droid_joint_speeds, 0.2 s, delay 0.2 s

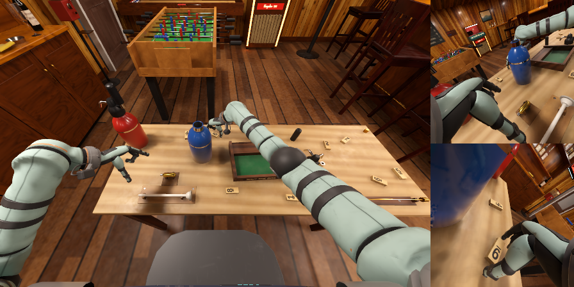R joints 65 6 -24 37 72 -67 -23, 627 5 18, 0 0 -100, 50 87 0, 42, tips 13 2 105, 13 76 105, 5 37 63. L joints 2 46 13 133 100 -96 50, 365 258 153, -13 -40 -91, -96 29 0, 61, tips 13 11 103, 13 -89 104, 5 -37 62. Torso joints 244. Base. Head 0 46. Camera 138 2 581, 60 0 -80, 0 -100 0

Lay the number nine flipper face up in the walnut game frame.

[0.04, -0.03, 0.00, -0.08, 0.00, 0.03, -0.04, 0.59, 0.000, 0.007, 0.000, 0.000, -0.020, 0.000, 0.000, 0.000, 0.000, 0.00, 0.00, 0.00, 0.00, 0.00, 0.00, 0.00, 0.25, 0.000, 0.000, 0.000, 0.000, 0.000, 0.000, 0.000, 0.000, 0.000, 0.000, 0.000, 0.000, 0.00, 0.00, 0.00]
